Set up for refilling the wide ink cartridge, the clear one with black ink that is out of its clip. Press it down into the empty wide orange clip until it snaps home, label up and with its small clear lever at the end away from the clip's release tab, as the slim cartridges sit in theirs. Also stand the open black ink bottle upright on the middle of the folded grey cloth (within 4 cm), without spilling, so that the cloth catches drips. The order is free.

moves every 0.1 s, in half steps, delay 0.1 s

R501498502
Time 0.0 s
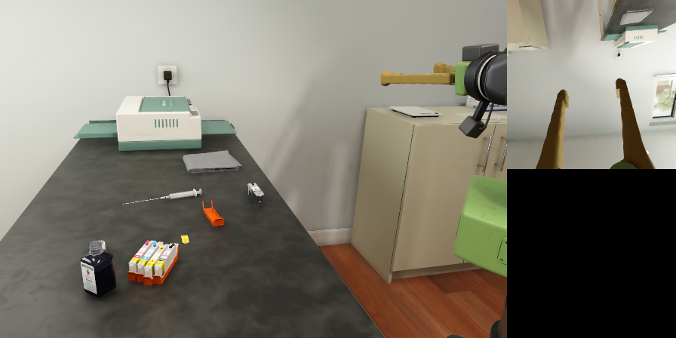C519 R576521433476507597404514475096e663414417

R497502505495500506500
R490508509488500516495
R481516514479500527500
R472524519470502538496
R466530520462504547500
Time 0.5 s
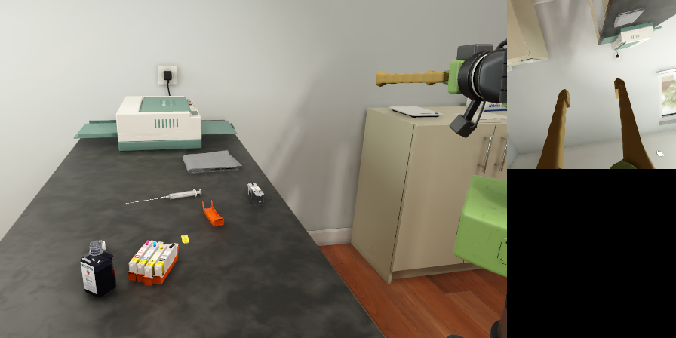C519 R572524435475516595403493475088e666414418

R464532521458506550497
R464534521458506550500
R464534521458508550496
R464532519458512548500
R464534521457514546497
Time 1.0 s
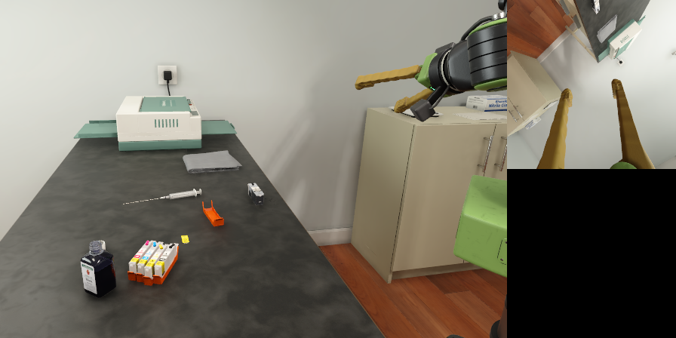C519 R563533440471538588416446495081e673415420

R464534521457516546500
R464534521457518546496
R464532519455520545500
R464532519454522543497
R466532520456524540500
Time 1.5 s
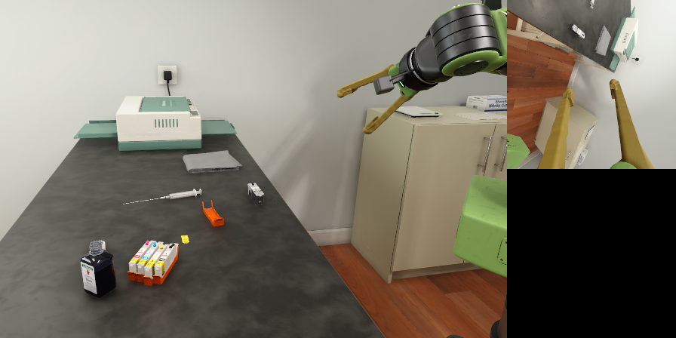C519 R553542445466557575446423534071e675415418

R464534521455526538496
R464534519454528536500
R466532518454528535497
R466532518453530533500
R464532519455532532497
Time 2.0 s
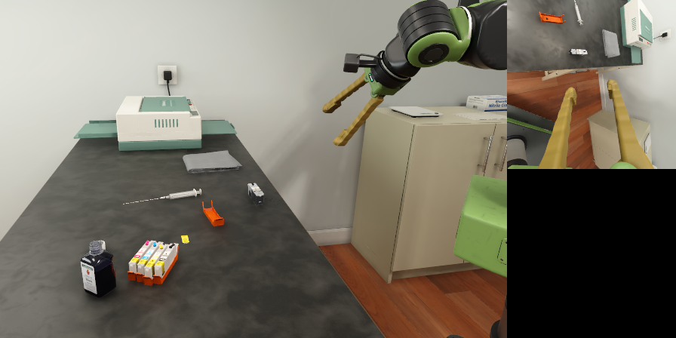C519 R544551449463573558485434573065e672414415

R464532519455534530500
R466532518454536526496
R466532518453536524500
R466532518452538522497
R464534519454540520500
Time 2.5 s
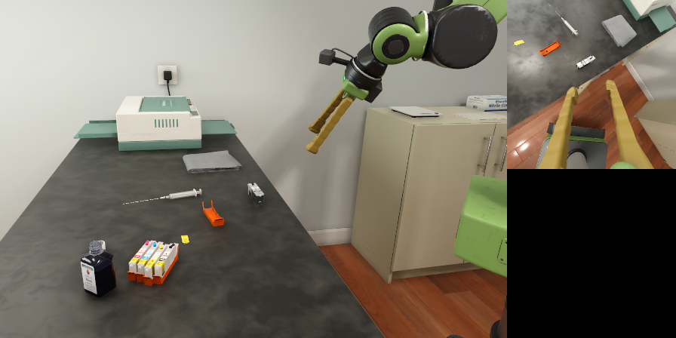C519 R534560454460583538526470592055e660414415

R464536519453542516497
R458538521453544510500
R457538525455544503500
R454542526459548495500
R454546526461550489496
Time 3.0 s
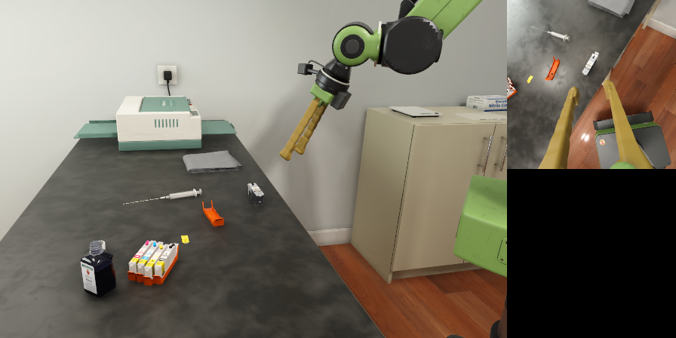C519 R523570459465592518562509578052e639416422

R452548527466550483500
R449548532468552478500
R449548532475550472500
R450546529480548468500
R459538525486538473500
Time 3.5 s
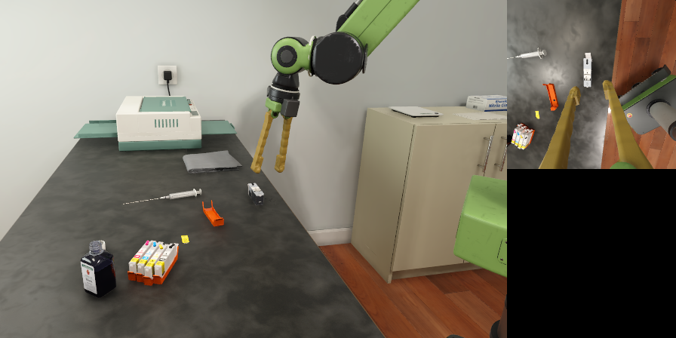C519 R510583466490599504591508540048e611426433

R470526519490528480500
R487514512497516488500
R495506506
R501500502
hold
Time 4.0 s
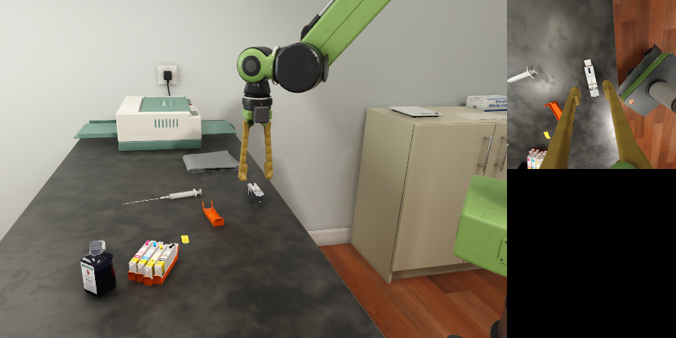C519 R506587469500600501596500527048e601431437

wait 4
R501498504
hold
hold
R502502501498500499496
R502516501
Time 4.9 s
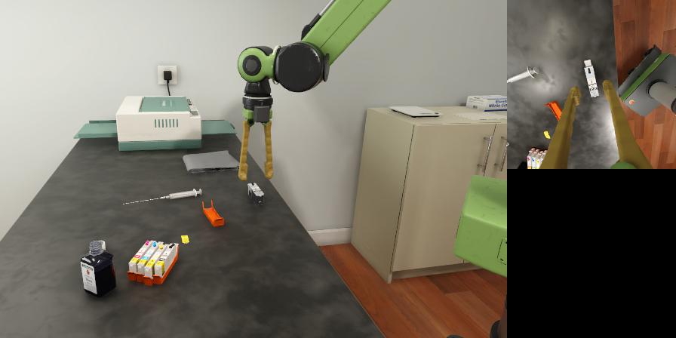C519 R506587469500600501596500527048e601431437

R501532502498500501491
R501544502500500500500
R502548501500498500493
R501542502
R501528502
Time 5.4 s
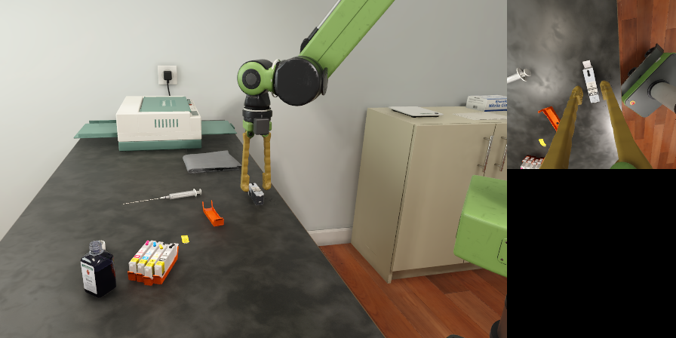C519 R507597469500600500596500528036e594435440

R502514501
R502504501
R501500502
R499500502500500500464
hold
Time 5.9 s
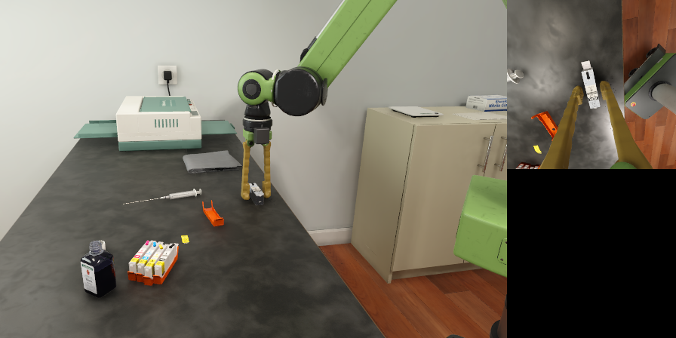C519 R507600469500600500596500528036e593437440

hold
hold
hold
hold
hold
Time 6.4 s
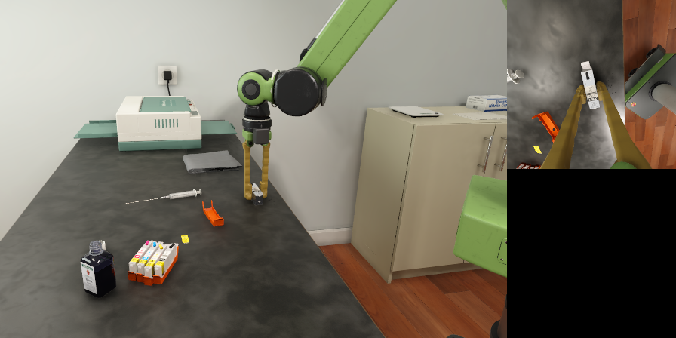C519 R506600469500600500596500528019e593437440

hold
hold
hold
R502480501
R500460500
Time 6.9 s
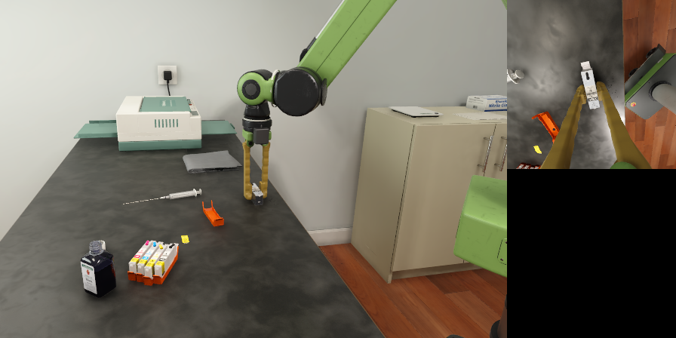C519 R506599469500600500596500528018e594436440

R494438493
R480430483500498500500
R456444457500494500500
R433472434500490500500
R418492422500488500500
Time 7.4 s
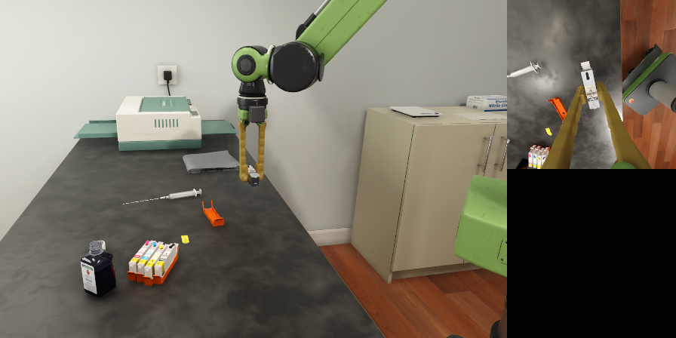C519 R500585463501600500595499530018e598432434

R420498421499488502500
R431510431499490502500
R446520445499492502500
R468528470
R488528489498498501500
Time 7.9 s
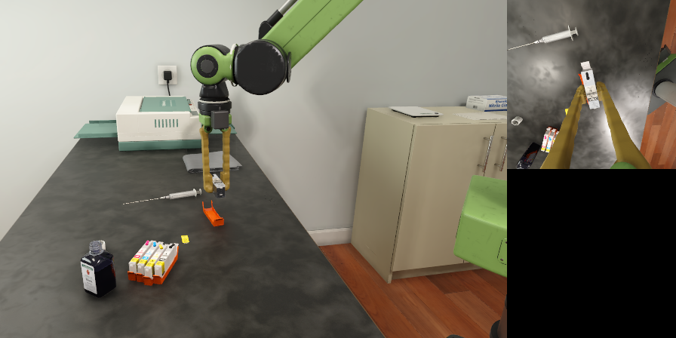C519 R482588445501600500592499539018e588438428

R500518500
R501506502
hold
hold
hold
hold
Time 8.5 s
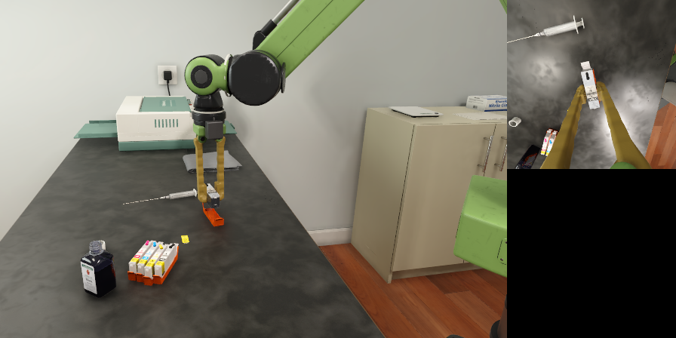C519 R482591444500600500592500539018e586439429

R501502498497500505500
R505504494497498509500
R507504494495498512500
R505506494495498512500
R505508494495500512500
R505508494495500512500
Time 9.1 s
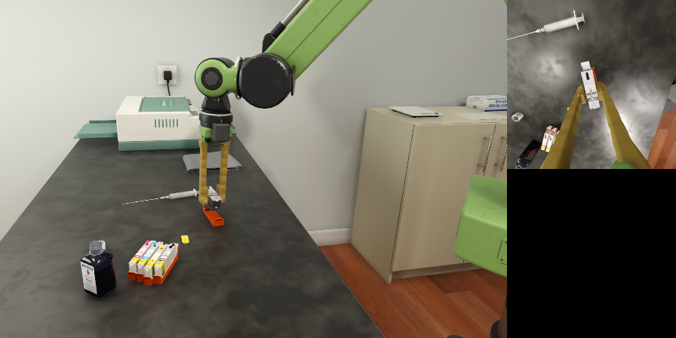C519 R482593443492600497591509540018e589437429

R505506496495500510500
R504506499495498510500
R502508499495498510500
R502510499495500510500
R501510502
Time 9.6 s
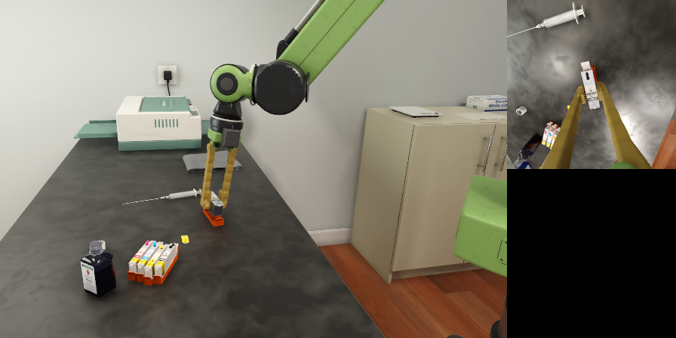C519 R483595442483598492590519540018e590436430

R502510501499500502500
R502508501
R502508501
R503504503501500498500
R506502505503500495500
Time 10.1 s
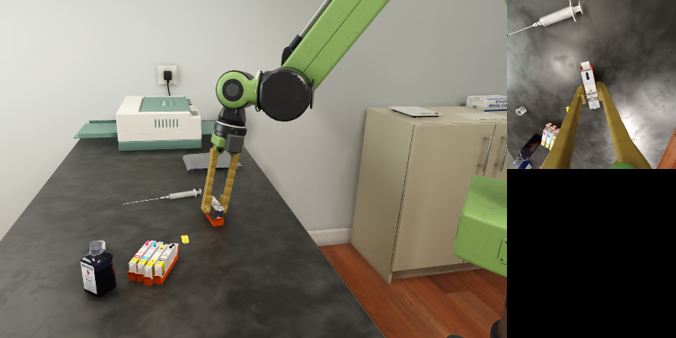C519 R483598442481598492589521540018e589437431

R506500505504500493500
R503500503505500490500
R502498501505500488500
R502498501506500486500
R501500504508500483500
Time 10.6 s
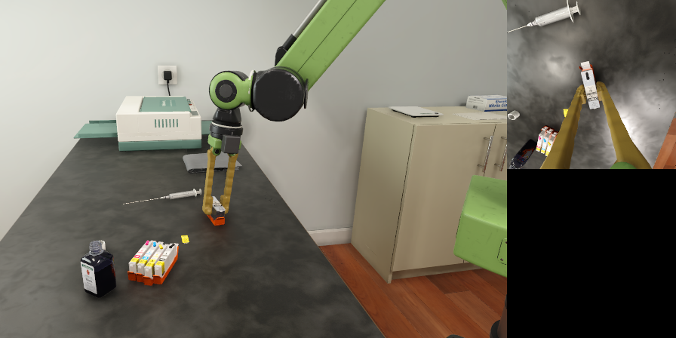C519 R484598442489599495591512540018e587439429

R501502502509500481500
R500500500506500486500
hold
hold
hold
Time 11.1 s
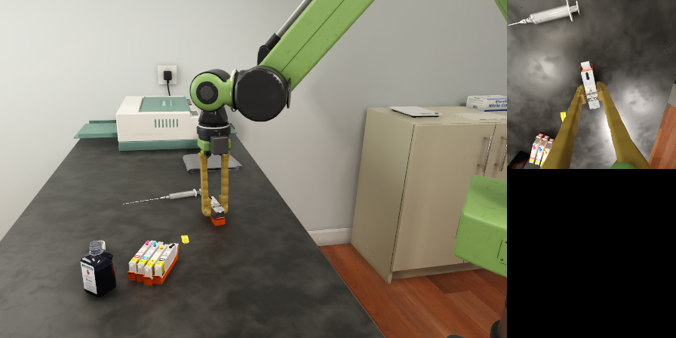C519 R484598442500600500591500541018e584441428

R501502502
R501504502
R501506502
R501508502
R501512502
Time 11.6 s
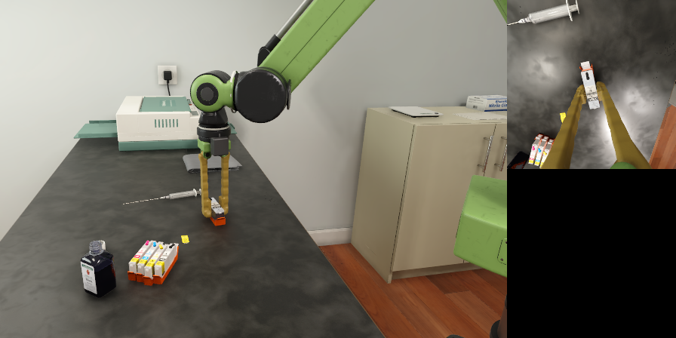C519 R484599442500600500591500541018e583441428

R501518502
R501522502
R501526502
R501528502
R501530502498500501500
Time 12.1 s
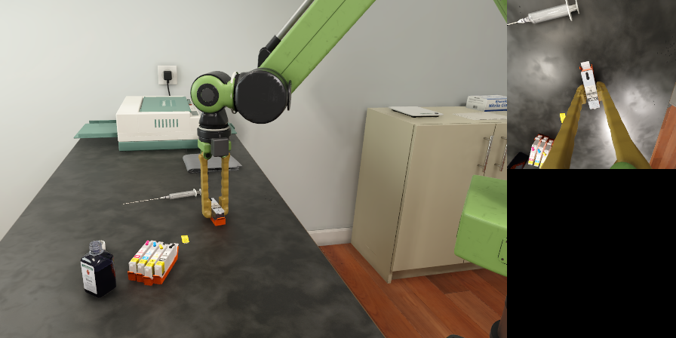C519 R484599442500600500591500541018e583442428

hold
R501530502
hold
hold
R501516502
R501504502500500500520
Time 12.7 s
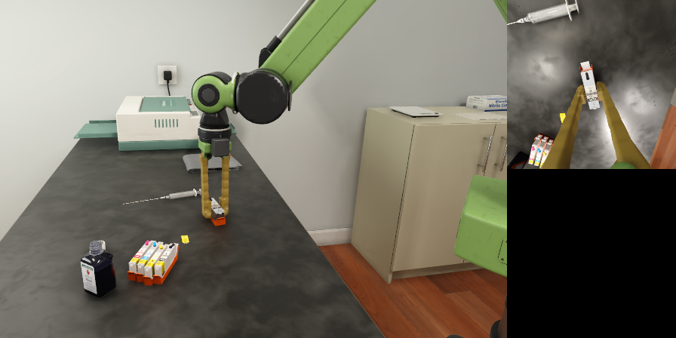C519 R484599442499600500591501541018e583441428

R501500502
hold
hold
hold
hold
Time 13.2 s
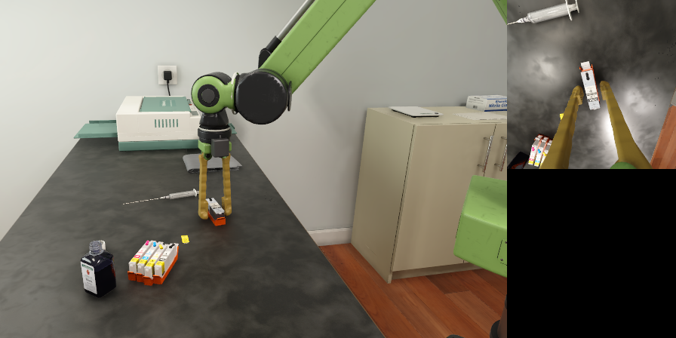C519 R484599442499600500591501541038e583441428

hold
hold
R501480502
R500460500500500500504
R498434494501498502500
R491420484504494505508
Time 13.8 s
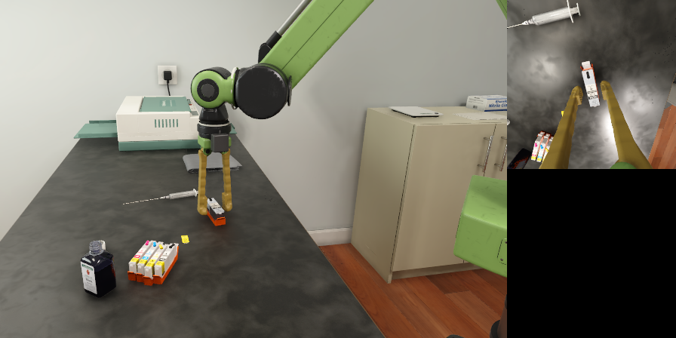C519 R484594442499600500591501541041e587438427

R478426452511484516500
R460444422516474526505
R450460402522466531500
R449468398524464532504
R448476394524466531500
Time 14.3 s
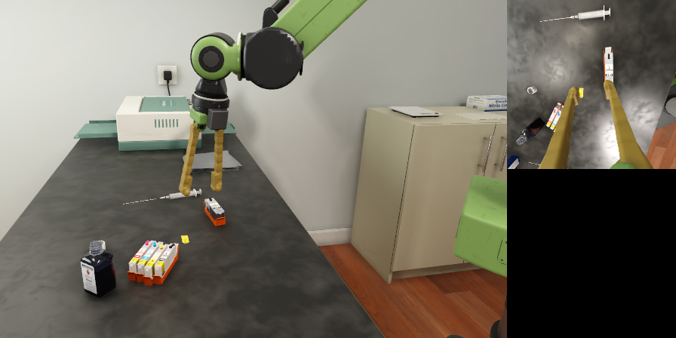C519 R475579425481597511580509559053e598430416

R450480396522468525503
R448484396522470518500
R450488396521472515500
R450494396518474511500
R453500399514476506504
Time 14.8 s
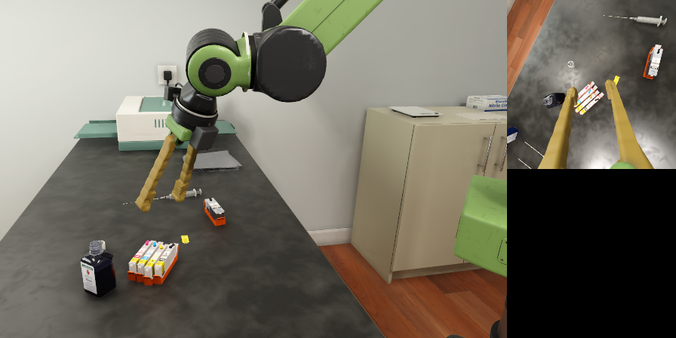C519 R462575397459589522560507580058e596432403

R458504408511480501500
R464504421508484500500
R472504441504488499500
R482504461502492499500
R493500483
